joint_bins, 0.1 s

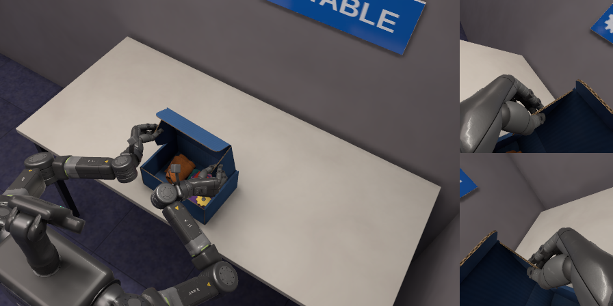R joints 56 20 -60 108 -21 -104 149, 589 -117 1043, 94 18 -30, 19 -98 0, 0, tips 16 37 124, 21 52 126, 4 50 123, -12 48 121, -28 49 109. L joints 60 32 -64 111 -10 -92 154, 607 150 1043, 90 -31 -30, -33 -94 0, 0, tips 16 -39 124, 21 -53 126, 4 -53 125, -12 -50 122, -27 -48 109. Torso joints 283. Base. Camera -141 -565 2297, 52 29 -81, 54 -84 4

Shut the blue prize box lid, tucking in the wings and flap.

123 127 130 130 123 128 126 1 128 128 128 128 128 128 128 128 128 128 128 128 128 128 128 126 129 127 130 127 128 129 0 128 128 128 128 128 128 128 128 128 128 128 128 128 128 128 128 128 128 128
